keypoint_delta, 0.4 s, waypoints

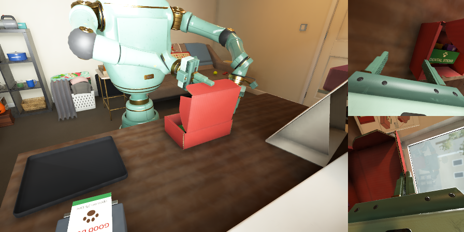R 122 180 598, 73 24 -64, 12 -97 -22, 2. L 235 339 741, -25 94 -21, -84 -32 -44, 85. Base. Camera 404, 0 45 89, 100 0 0

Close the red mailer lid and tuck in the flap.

R499543505504440487499448497 L497508499512509506507498502 B500500500
